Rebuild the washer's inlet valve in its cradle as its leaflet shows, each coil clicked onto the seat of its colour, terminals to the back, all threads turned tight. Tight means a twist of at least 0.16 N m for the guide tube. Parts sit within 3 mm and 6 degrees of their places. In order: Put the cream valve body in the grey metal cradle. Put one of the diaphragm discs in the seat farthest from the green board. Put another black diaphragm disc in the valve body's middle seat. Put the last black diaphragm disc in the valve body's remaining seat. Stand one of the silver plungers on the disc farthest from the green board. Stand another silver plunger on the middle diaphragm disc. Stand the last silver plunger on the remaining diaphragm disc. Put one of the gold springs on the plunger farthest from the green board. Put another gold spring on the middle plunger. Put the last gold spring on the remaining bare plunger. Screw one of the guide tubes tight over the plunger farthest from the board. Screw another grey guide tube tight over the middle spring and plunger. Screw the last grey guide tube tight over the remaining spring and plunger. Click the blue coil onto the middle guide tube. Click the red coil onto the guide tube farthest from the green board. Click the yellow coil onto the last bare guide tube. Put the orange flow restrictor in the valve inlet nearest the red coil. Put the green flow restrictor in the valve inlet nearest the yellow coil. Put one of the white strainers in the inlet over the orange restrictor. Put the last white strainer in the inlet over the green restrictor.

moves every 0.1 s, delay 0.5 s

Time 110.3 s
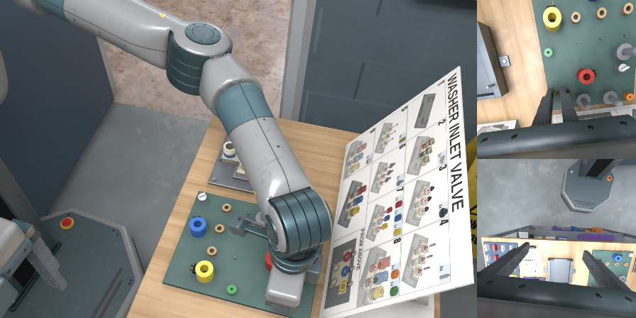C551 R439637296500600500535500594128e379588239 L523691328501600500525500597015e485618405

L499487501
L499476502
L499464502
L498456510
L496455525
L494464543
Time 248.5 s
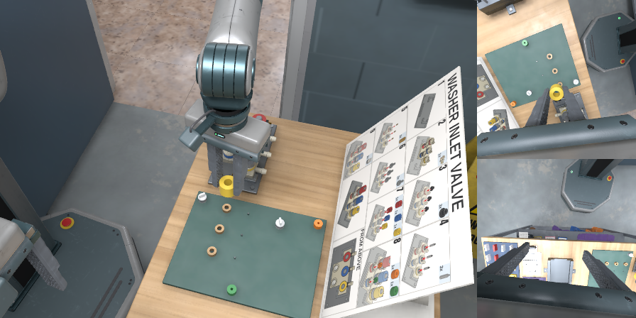C551 R439637296500600500535500594128e378587239 L499667375499600499415500552031e497601458

L511507536500548500500
L507509526500534500500
L504508514501519500500
L501506507
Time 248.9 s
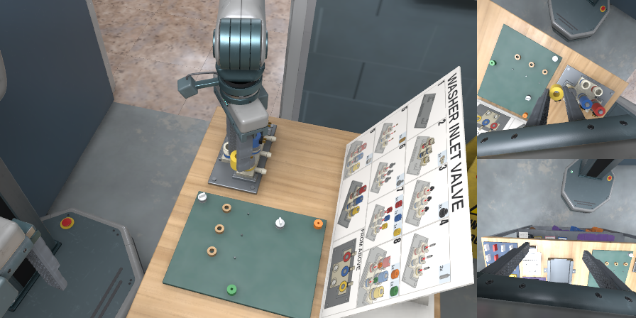C551 R439637296500600500535500594128e378587239 L504667390500600500470500595031e495600472

hold
L499501501
hold
hold
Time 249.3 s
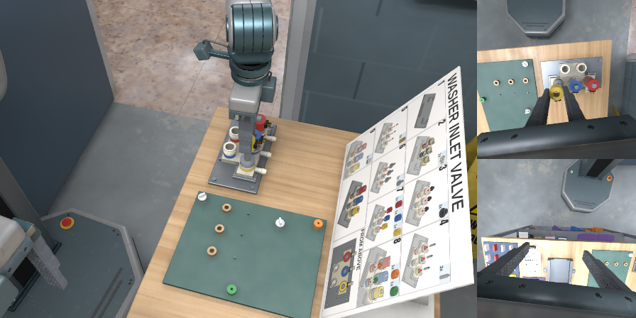C551 R439637296500600500535500594128e378587239 L507669401499600500522500598031e493602484

hold
hold
L499499500
hold
L499499500
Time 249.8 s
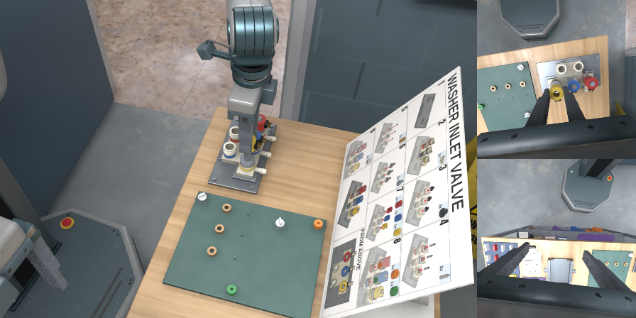C551 R439637296500600500535500594128e378587239 L507670402500600501527499596031e492602485

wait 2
L499500500
L499502500
L499504499
L499506500
L499506500
L499506501
L499505501
L499506501
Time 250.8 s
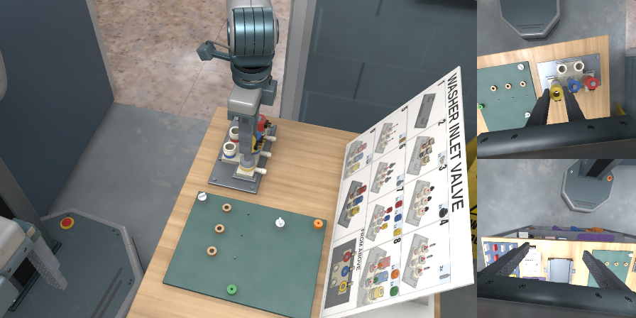C551 R439637296500600500535500594128e378587239 L507671401499600501526499596031e492603485

L499506501
L499506500
L499506500
L499506500
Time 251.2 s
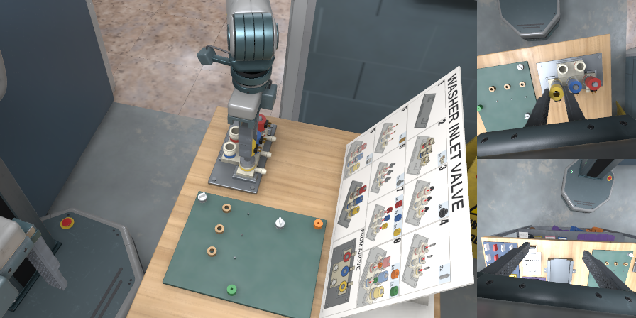C551 R439637296500600500535500594128e378587239 L507673401499600501526499596031e492604484

L499506501
L499505501
L499505501
L499506501
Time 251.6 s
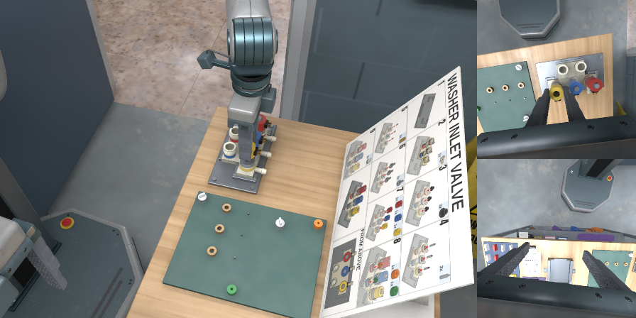C551 R439637296500600500535500594128e378587239 L507675401499600501526499596031e492605484

L499506501
L499506500
L499506500
L499509500
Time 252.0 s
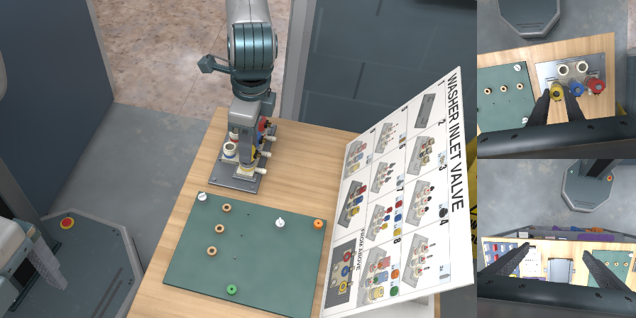C551 R439637296500600500535500594128e378587239 L507678401499600501526499596031e492606484

L499511500
L499513501
L500500500
L499499500
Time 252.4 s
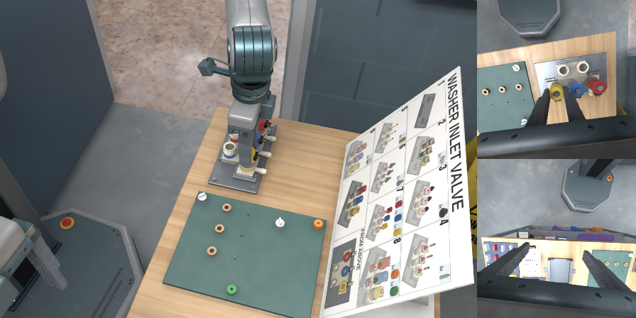C551 R439637296500600500535500594128e378587239 L507679401500600501526499596031e492607484

hold
hold
hold
hold
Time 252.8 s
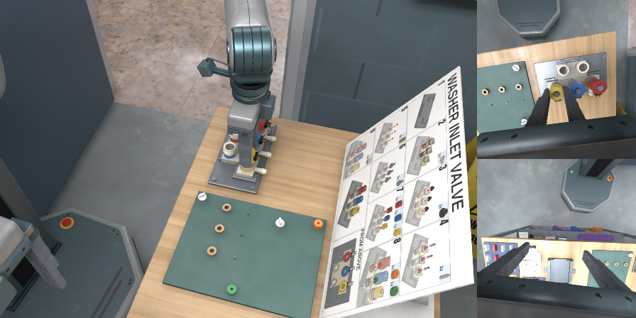C551 R438637296500600500535500594128e379587239 L507679401500600501526499596031e492607484

L498499500500500499510
L498499500500500500506
hold
hold
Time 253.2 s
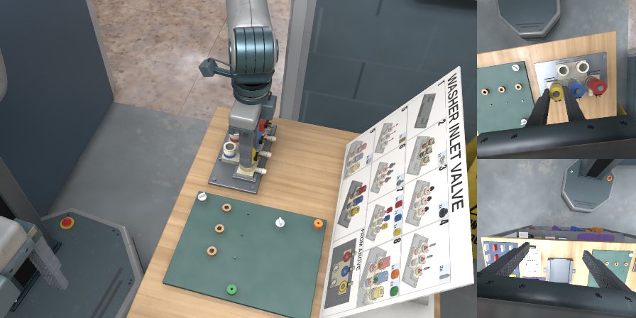C551 R439637296500600500535500594128e379587239 L508679401499600501526499596031e492607484

hold
L499498501
L499495501
L499488501
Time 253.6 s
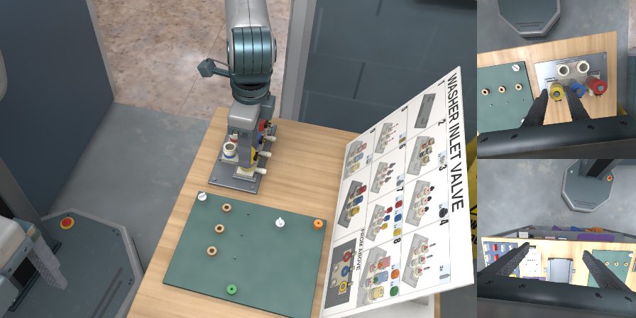C551 R439637296500600500535500594128e378587239 L507679401500600501526499596038e492607484

L501481499
L508473492
L517469482
L530475469
L541486458499500499493
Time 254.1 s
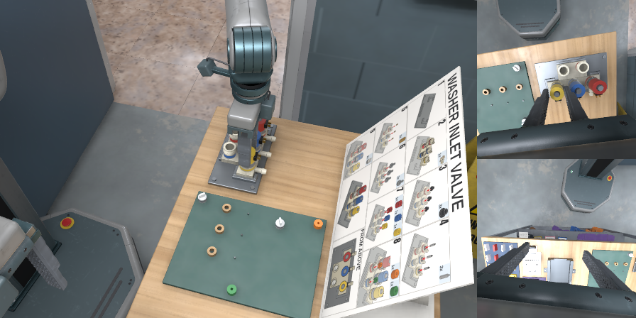C551 R439637296500600500535500594128e378587239 L507679401499600501526499596037e492607484

L548496451
L551503449
L551509449
L548515452
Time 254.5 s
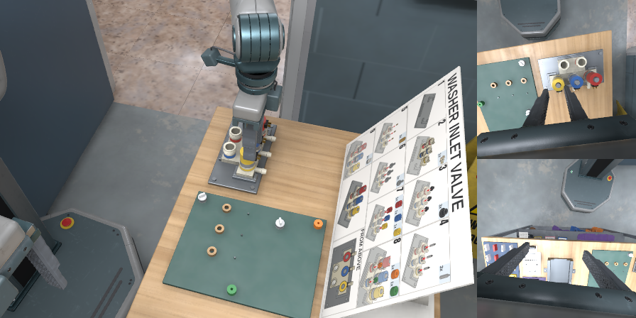C551 R439637296500600500535500594128e378587239 L511670398500600501526499596037e493604482

L541526459
L532534468499499498500
L521535481
L511529491
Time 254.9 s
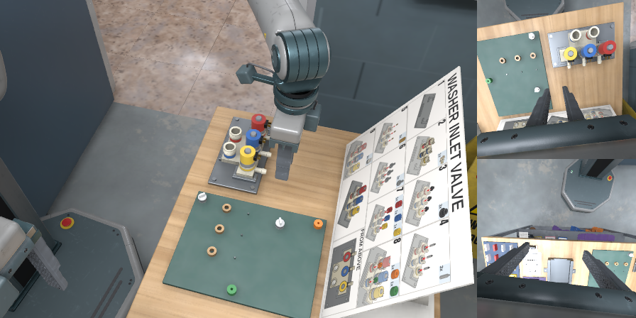C551 R439637296500600500535500594128e379587239 L527669382499600500526500596030e497602465

L504519498
L501511500
L500505501
hold
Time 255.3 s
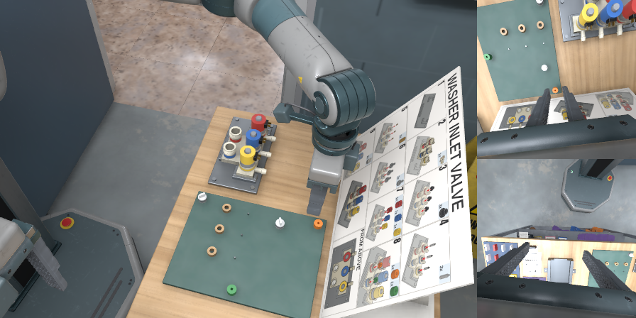C551 R439637296500600500535500594128e378587239 L540677369499600500526500597030e497606444

hold
hold
hold
hold
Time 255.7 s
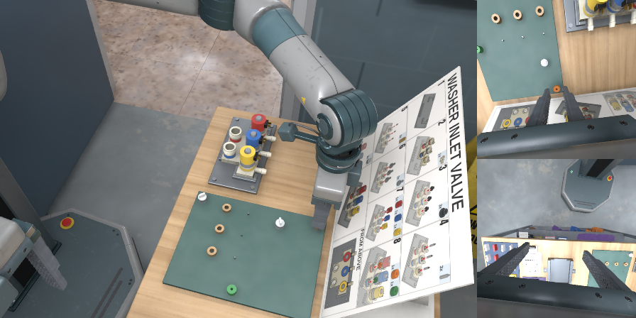C551 R439637296500600500535500594128e378587239 L542684367500600500526500597030e496610440

hold
L499499502
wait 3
L500505501
L500512501501500501500
L500516501
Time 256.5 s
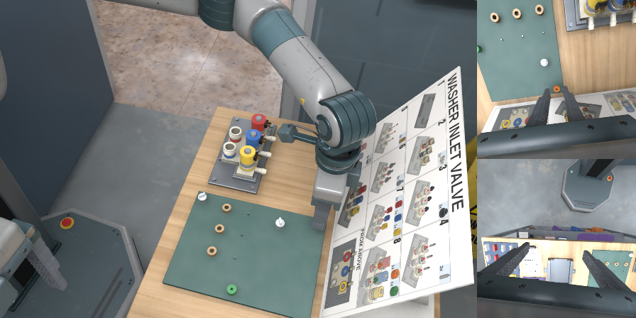C551 R439637296500600500535500594128e378587239 L542684367501600500526500597030e496610440

L500516500
L499510501
L499505501
hold
hold
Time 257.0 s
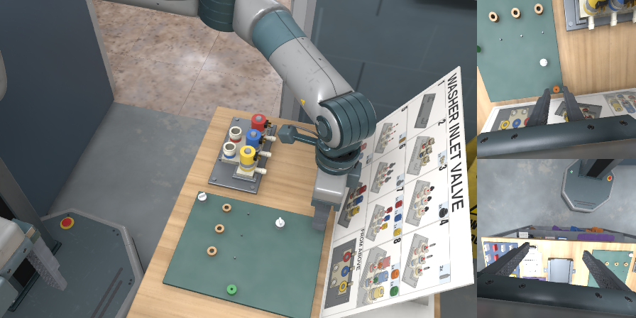C551 R439637296500600500535500594128e378587239 L542686367500600500526500597030e496611439

L499499501500500500484
hold
hold
hold
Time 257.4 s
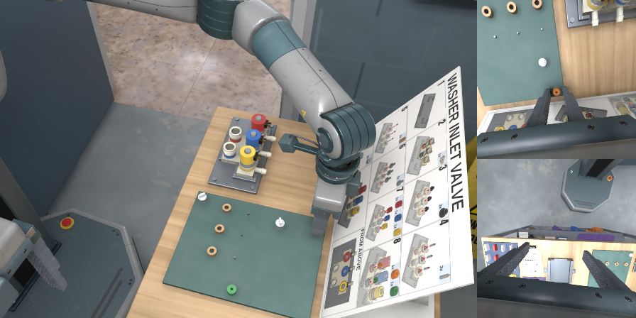C551 R439637296500600500535500594128e378587239 L542690367500600501525500597030e495614438

hold
L499497502
L499493502
L499488502
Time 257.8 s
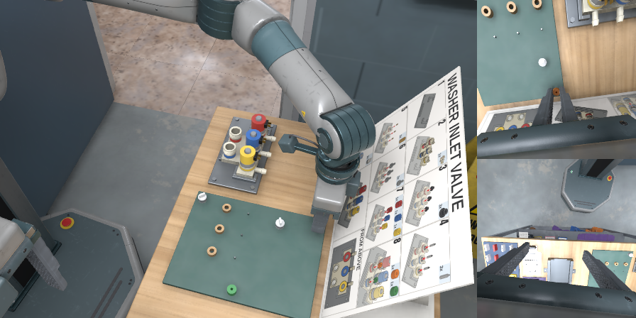C551 R439637296500600500535500594128e378587239 L542690367500600501525499597016e495614438

L498478503
L496466506
L490456513
L483451523
L474458535
L467469546
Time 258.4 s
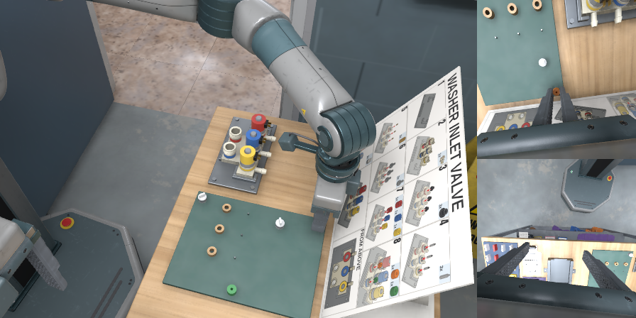C551 R439637296500600500535500594128e378587239 L542689367500600501526499597016e495613438

L461482553500501500500
L459491555e495496565
L458496556e492497563
L458498556
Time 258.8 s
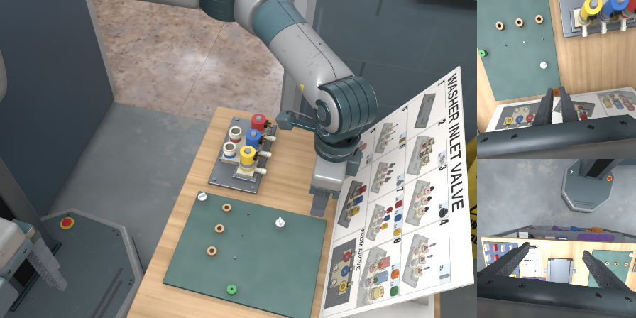C551 R439637296500600500535500594128e378587239 L540677370500600501525499597016e497606444

L457498557500500502500
L457498556
L457500556
L458503556
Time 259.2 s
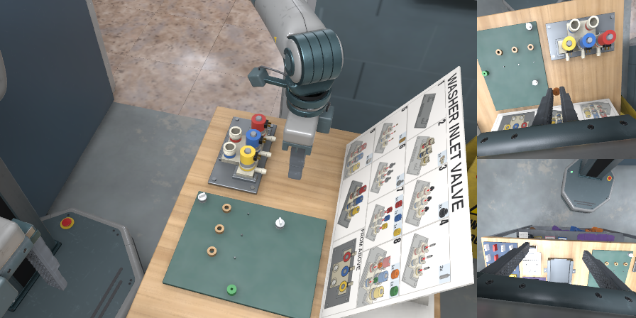C551 R439637296500600500535500594128e378587239 L528668385501600500526500597016e496602465

L463512549
L473523536
L483529521
L492527509
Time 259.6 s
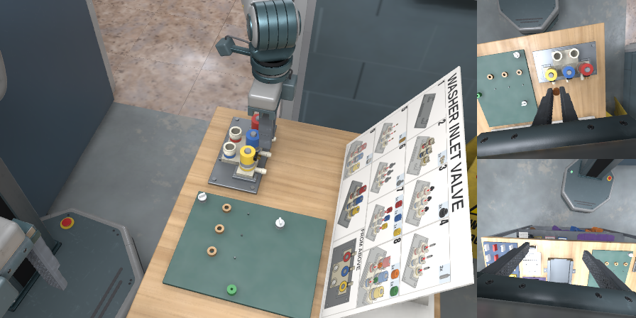C551 R439637296500600500535500594128e378587239 L515668403501600500526500596016e492602486

L496520503e499507501
L498512501
L499506500
hold
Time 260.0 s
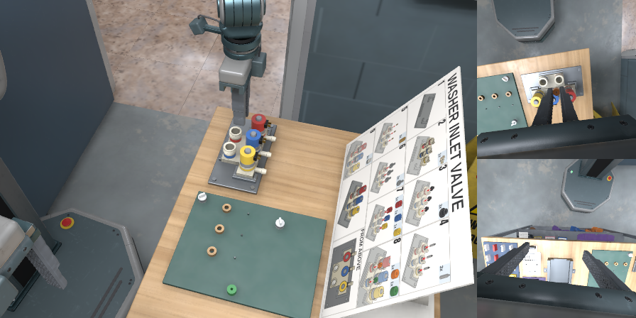C551 R439637296500600500535500594128e378587239 L503671420501600500526500597016e485604503

L499500500
hold
hold
hold
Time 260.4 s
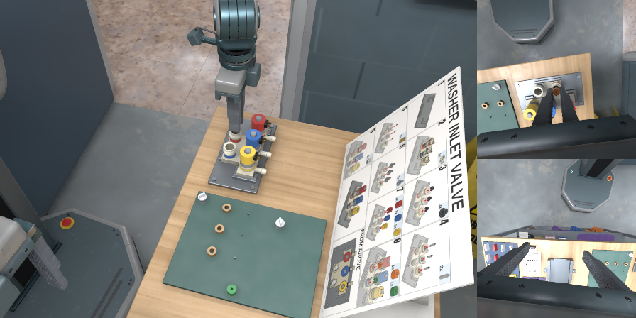C551 R439637296500600500535500594128e379587239 L501679422500600500526500596016e483607505

hold
L499499500
hold
L499499499
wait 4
L498501501
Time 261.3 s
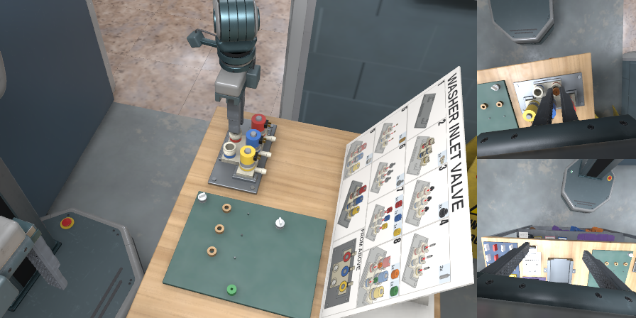C551 R439637296500600500535500594128e378587239 L501679422500600500526500596016e483607505

L498503501
L498505501
L499506501
L499506500
L499506500
L499505500
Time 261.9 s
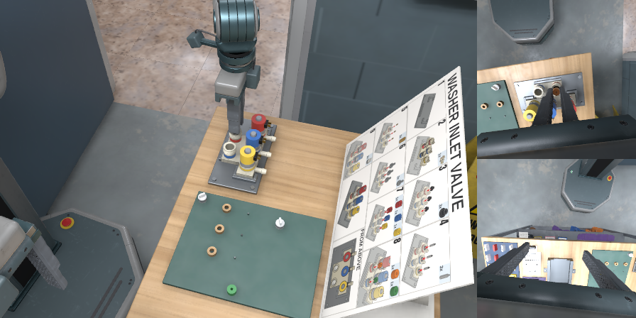C551 R439637296500600500535500594128e378587239 L501679421500600500526500596016e484607505

L499505501
hold
L499499501
hold
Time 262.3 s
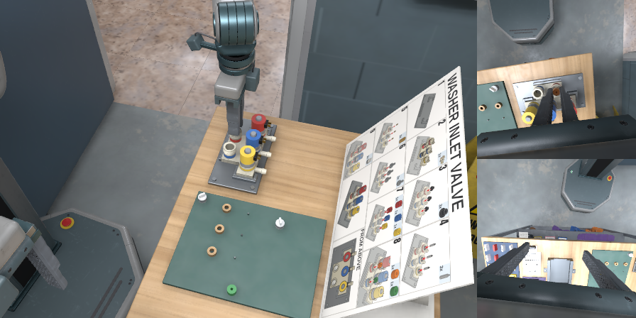C551 R439637296500600500535500594128e378587239 L501681422500600500526500596016e483608505

hold
hold
hold
hold
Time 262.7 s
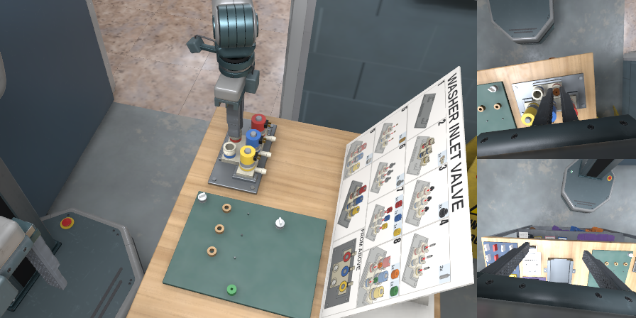C551 R439637296500600500535500594128e378587239 L501682422500600500526500596016e483609505

L499499500500500500507
hold
hold
hold
hold
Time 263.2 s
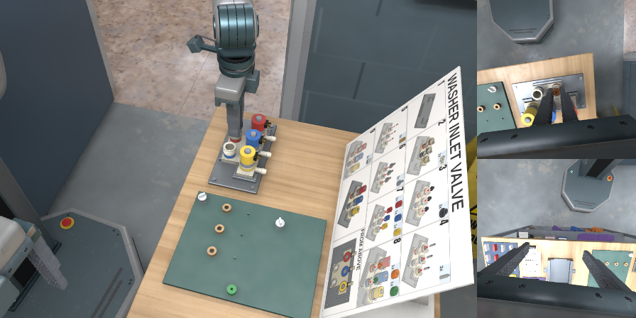C551 R439637296500600500535500594128e378587239 L501682422500600500526500596016e483609505

L499498501
L499495501
L499489501
L499480499
L499467495
L499461486
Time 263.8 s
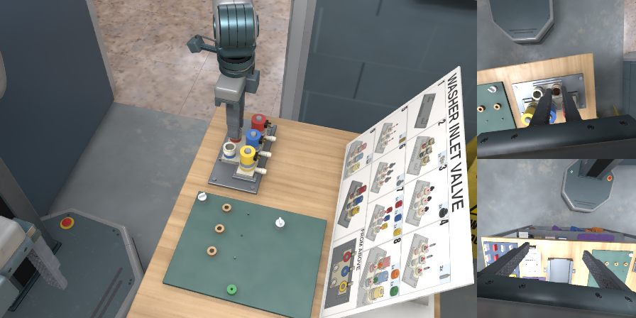C551 R439637296500600500535500594128e378587239 L501682422500600500526500596023e483609505

L499465467
L498478449
L498489435
L498497430500500500503e524498431
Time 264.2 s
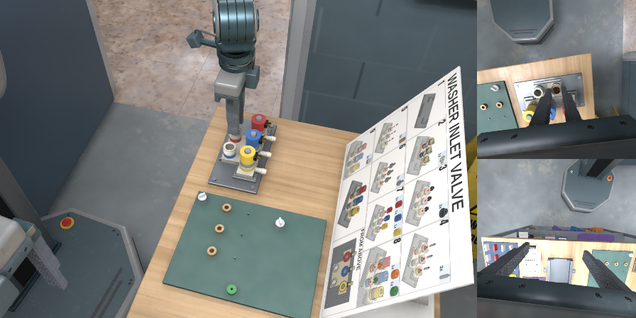C551 R439637296500600500535500594128e378587239 L501678422500600500526500597023e483607505

L498500429
L498502430
L497502430
L497502430500499499503
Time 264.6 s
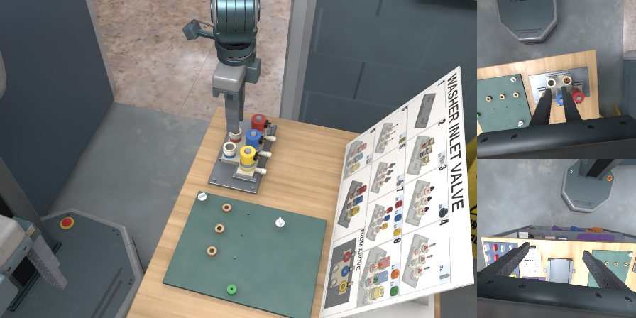C551 R439637296500600500535500594128e378587239 L501668410500600500526500596023e488603497

L498502430
L498502430
L498502430
L498504430
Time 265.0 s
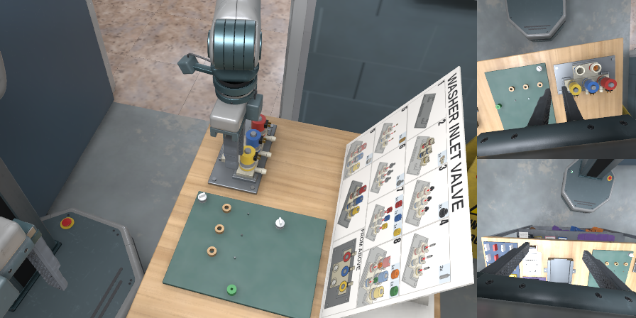C551 R439637296500600500535500594128e379587239 L501668387499600500526500596026e495603474

L498509432
L498516437
L499527449
L499533463
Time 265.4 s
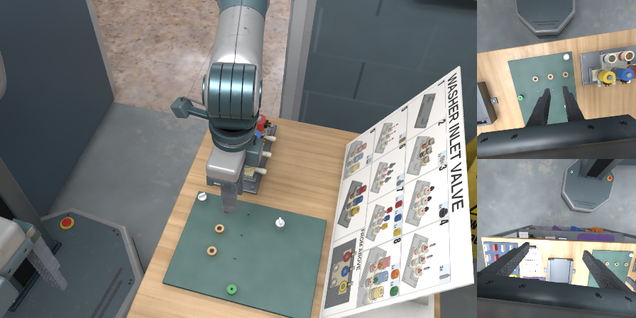C551 R439637296500600500535500594128e378587239 L500669363500600501525499597029e497603451

L500532479
L500524491
L500515498
L499508501
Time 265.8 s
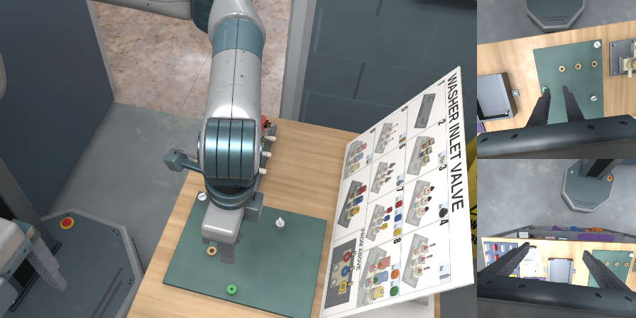C551 R439637296500600500535500594128e378587239 L500673341499600501525499597029e494605428

L500503501
hold
L500500501
hold
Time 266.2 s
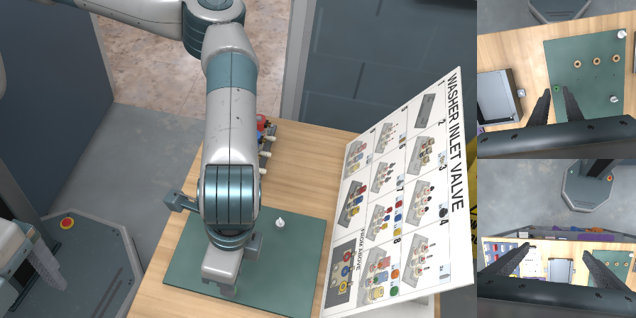C551 R439637296500600500535500594128e379586239 L500683333500600501525499597029e491610417

hold
hold
hold
L499499502
L500499503
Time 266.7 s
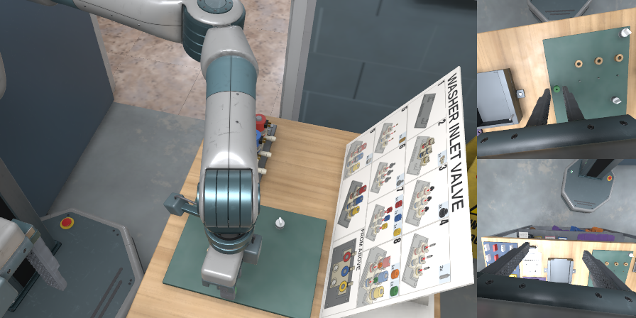C551 R439637296500600500535500594128e378587239 L500685333500600501525499597029e490612417

hold
L500499502
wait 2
L499505500499500500500
L500511500
L500515500
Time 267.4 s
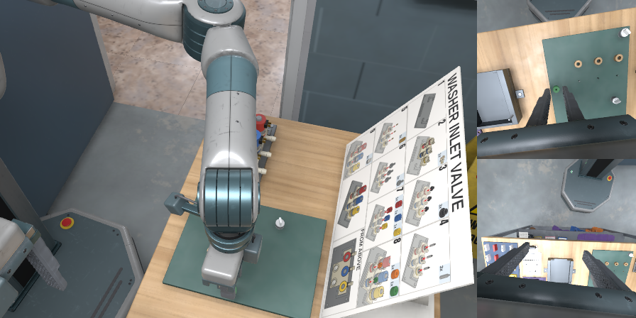C551 R439637296500600500535500594128e379587239 L500685333500600501526499597029e491612418

L500514501
L499509501
hold
hold
hold
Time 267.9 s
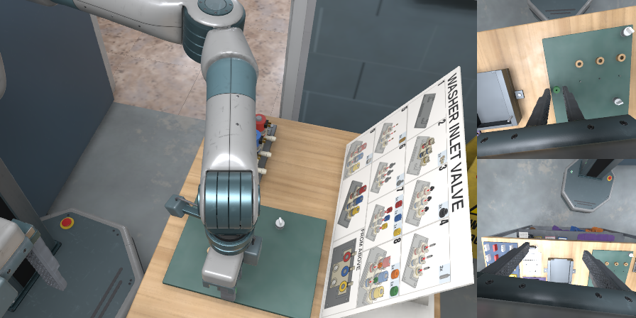C551 R439637296500600500535500594128e379587239 L500687333500600500525500597029e490613418

L500499501500500500484
hold
hold
L499499501
